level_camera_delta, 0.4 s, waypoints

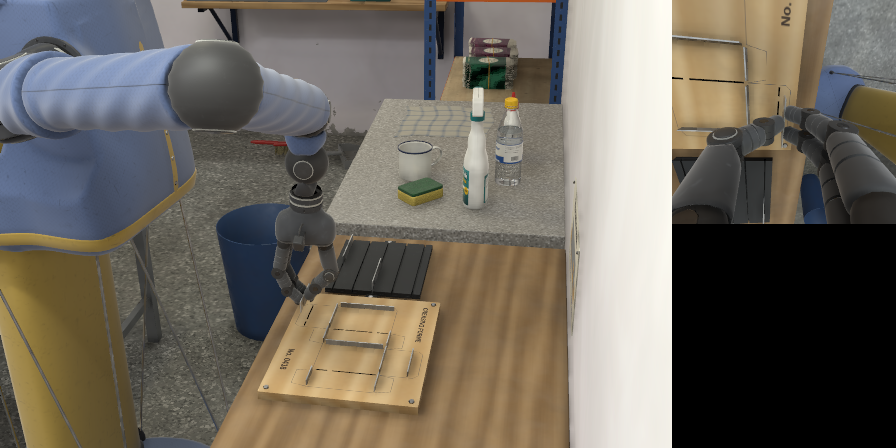R -91 868 1498, -7 100 3, -98 -7 20, 0, tips 0 -10 176, 15 8 178, -15 8 178. Base. Camera 936, -2 44 90, 100 4 0

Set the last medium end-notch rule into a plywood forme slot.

R498509495499500500500t500524487i500481491m500479490 B500500500
